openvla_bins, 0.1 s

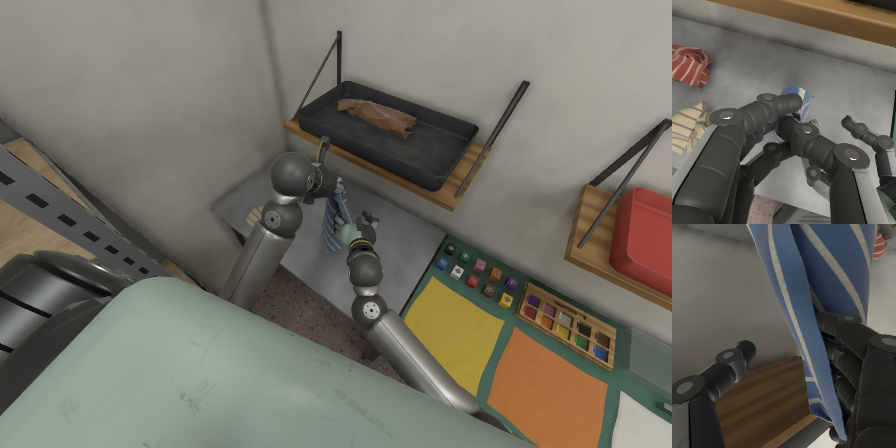R 53 -25 721, -5 -55 83, -100 4 -3, 50, tips 0 -34 145, 23 33 147, 0 33 147, -23 33 147. L -16 -105 650, 25 -8 96, 91 36 -21, 0, tips 0 4 142, 23 5 142, 0 -10 150, -23 10 142. Base. Head 23 54. Camera 814, 0 -58 -81

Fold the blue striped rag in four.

130 131 133 128 128 128 102 128 128 128 128 128 128 128 128 128 128 128 128 128 128 128 128 128 128 0 128 128 128 128 128 128 128 128 128 128 128 128 128 128 128 128 128
